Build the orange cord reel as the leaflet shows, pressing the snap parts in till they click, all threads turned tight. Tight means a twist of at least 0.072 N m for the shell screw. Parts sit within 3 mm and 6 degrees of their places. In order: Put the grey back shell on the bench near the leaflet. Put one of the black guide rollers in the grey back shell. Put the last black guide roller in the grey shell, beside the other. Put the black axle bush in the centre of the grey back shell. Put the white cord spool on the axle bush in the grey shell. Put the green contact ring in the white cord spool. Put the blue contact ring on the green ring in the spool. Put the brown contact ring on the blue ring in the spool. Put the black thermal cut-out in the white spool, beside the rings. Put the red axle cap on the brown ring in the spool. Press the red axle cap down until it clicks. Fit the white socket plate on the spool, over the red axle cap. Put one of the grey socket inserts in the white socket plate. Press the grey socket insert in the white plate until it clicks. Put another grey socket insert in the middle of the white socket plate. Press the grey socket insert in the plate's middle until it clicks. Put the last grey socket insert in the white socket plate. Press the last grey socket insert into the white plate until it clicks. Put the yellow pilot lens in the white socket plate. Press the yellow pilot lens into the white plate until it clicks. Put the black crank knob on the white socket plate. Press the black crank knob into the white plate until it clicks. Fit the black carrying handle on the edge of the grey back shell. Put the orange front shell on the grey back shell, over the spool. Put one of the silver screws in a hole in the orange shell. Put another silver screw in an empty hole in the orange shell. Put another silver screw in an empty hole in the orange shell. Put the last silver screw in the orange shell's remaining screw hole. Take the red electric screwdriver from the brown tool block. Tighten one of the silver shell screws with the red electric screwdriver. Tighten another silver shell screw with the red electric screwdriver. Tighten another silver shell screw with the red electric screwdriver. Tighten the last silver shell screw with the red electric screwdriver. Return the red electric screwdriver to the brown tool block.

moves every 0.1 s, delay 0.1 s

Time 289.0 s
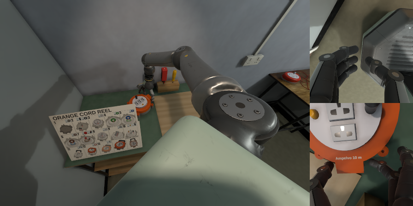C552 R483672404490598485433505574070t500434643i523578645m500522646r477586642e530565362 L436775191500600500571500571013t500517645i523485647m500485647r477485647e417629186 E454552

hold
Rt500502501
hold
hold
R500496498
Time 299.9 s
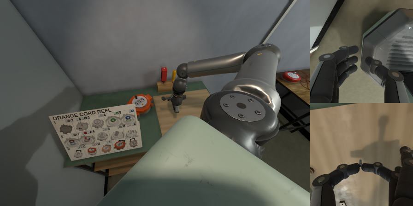C552 R530662366500600503486497599002t500488629i523582644m500508631r477580645e591554344 L435775191500600500571500571013t500517645i523485647m500485647r477485647e416629186 E454552

R450494511500502500500e457502526
R449494511501502500500e453501524
R450494511501503500500e451500521
R450495511
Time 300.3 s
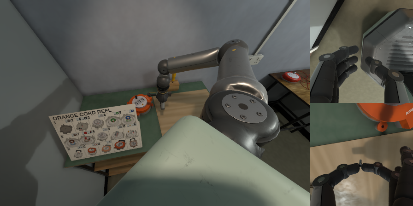C552 R507661372500600503489497599002t500488629i523582644m500508631r477580645e571556355 L435775191500600500571500571013t500517645i523485647m500485647r477485647e417629186 E454552

R449495511500502500500
R450495511500502500500
R451494511501502501500
R450494511501503501500
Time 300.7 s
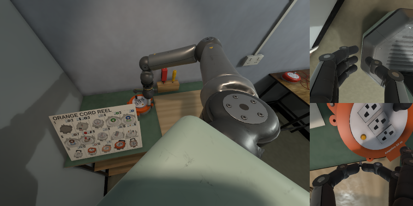C552 R485659377501600502492498600002t500488629i523582644m500508631r477580645e550556362 L436775191500600500571500571013t500517645i523485647m500485647r477485647e417629186 E454552

R450495512e446500502
R450496512500502500500e444498498
R451498512501502500500
R454502510501502500500
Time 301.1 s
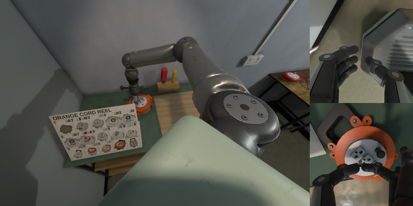C552 R463657383501600502496498600002t500488629i523582644m500508631r477580645e528556362 L436775191500600500571500571013t500517645i523485647m500485647r477485647e417629186 E454552

R465511507501502500500
R477518505
R490520503501501501500
R498517501
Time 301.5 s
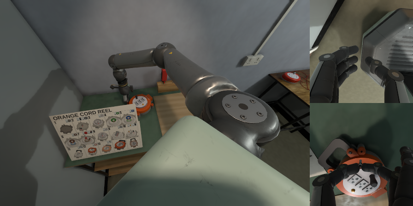C552 R447662387501600503499497600002t500488629i523582644m500508631r477580645e509561358 L436775191500600500571500571013t500517645i523485647m500485647r477485647e418629186 E454552

R501510499500501500500
R501502499
hold
R501499499
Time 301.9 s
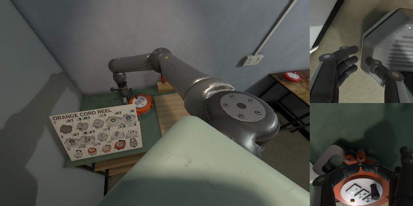C552 R446667387501600503500497600002t500488629i523582644m500508631r477580645e506564356 L436775191500600500571500571013t500517645i523485647m500485647r477485647e417629186 E454552

hold
hold
R502499499
hold
hold
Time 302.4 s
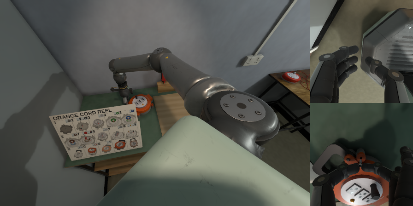C552 R446667387501600503500497600002t500488629i523582644m500508631r477580645e507564357 L436775191500600500571500571013t500517645i523485647m500485647r477485647e417629186 E454552

hold
R502500500
R502502501
R502503501
R501503499
R501502499
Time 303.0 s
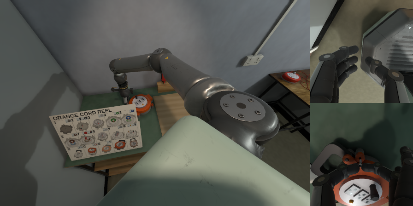C552 R447668387501600503500497600002t500488629i523582644m500508631r477580645e506565357 L436775191500600500571500571013t500517645i523485647m500485647r477485647e417629186 E454552

R501502499
R501502499
R501501499
R501501499
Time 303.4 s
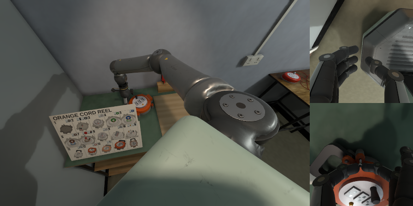C552 R447670387501600503500497600002t500488629i523582644m500508631r477580645e506565356 L436775191500600500571500571013t500517645i523485647m500485647r477485647e417629186 E454552

R500501499
hold
R501499499
hold
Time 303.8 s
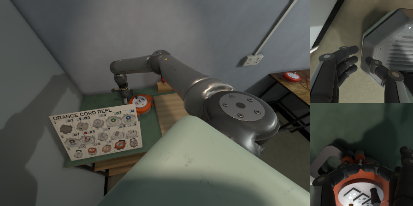C552 R447670387501600503500497600002t500488629i523582644m500508631r477580645e506566356 L436775191500600500571500571013t500517645i523485647m500485647r477485647e417629186 E454552

R501499499
hold
R501500499
hold
R501501499
hold
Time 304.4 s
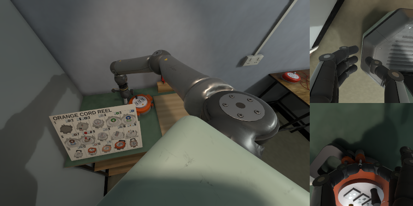C552 R447671387501600503500497600002t500488629i523582644m500508631r477580645e506566356 L436775191500600500571500571013t500517645i523485647m500485647r477485647e417629186 E454552

R500500499
hold
hold
hold
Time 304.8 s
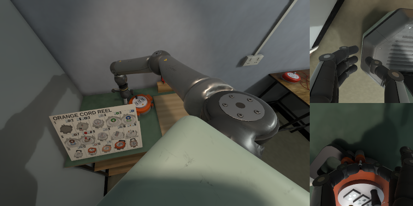C552 R447671387501600503500497600002t500488629i523582644m500508631r477580645e506566356 L436775191500600500571500571013t500517645i523485647m500485647r477485647e417629186 E454552

Rt500502499m500497499r500499500
Rt500500499m500499500r500501500
Rt500499500m500501500r500501500
hold
Rt500498500m500502500r500499500
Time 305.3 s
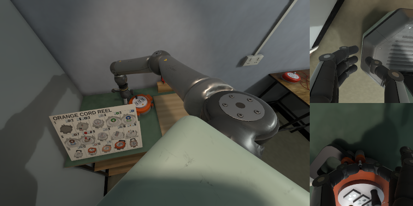C552 R447671387501600503500497600003t500487629i523582644m500508631r477581644e506566356 L436775191500600500571500571013t500517645i523485647m500485647r477485647e417629186 E454552

Rt500496500i500508495m500505500r500508495
Rt500494500i500512493m500507500r500512493
Rt500496500i500512492r500514492
Rt500498500i500511492m500504500r500513491
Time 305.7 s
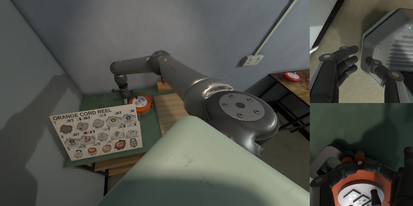C552 R447671387501600503500497600012t500483629i523590639m500513631r477589640e506566356 L436775191500600500571500571013t500517645i523485647m500485647r477485647e417629186 E454552

Ri500509493r500509493
Ri500508493r500507494
Rr500507494
Ri500502498
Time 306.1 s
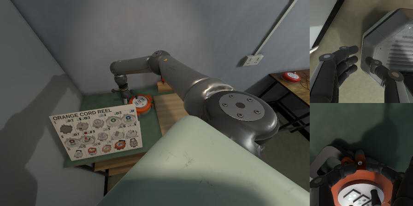C552 R447671387501600503500497600016t500482629i523600631m500516631r477598633e506566356 L436775191500600500571500571013t500517645i523485647m500485647r477485647e417629186 E454552

Rr500504496
R501496499i500502498
R501490499i500504496
R501489499
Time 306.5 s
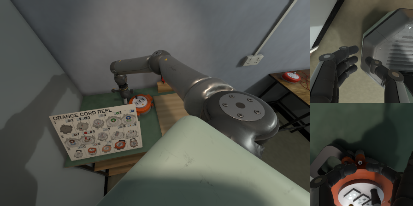C552 R447670387501600503500497600016t500482629i523599633m500516631r477602629e506566356 L436775191500600500571500571013t500517645i523485647m500485647r477485647e417629186 E454552

Ri500504496
hold
hold
R503489498t500499500m500501500
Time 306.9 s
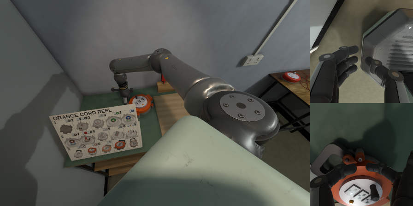C552 R447668387501600503500497600016t500482629i523598633m500516631r477603629e507565357 L436775191500600500571500571013t500517645i523485647m500485647r477485647e417629186 E454552

R507478497
R518473495i500504496e523482510
R529476493500499500500
R541482490500498500500
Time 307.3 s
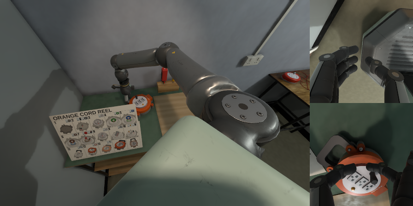C552 R452660386501600503500497600017t500481629i523598633m500516631r477603629e513560359 L436775191500600500571500571013t500517645i523485647m500485647r477485647e418629186 E454552

R548489488
R551496488499499500500i500504496
R552500487499498500500
R552503487e550497497
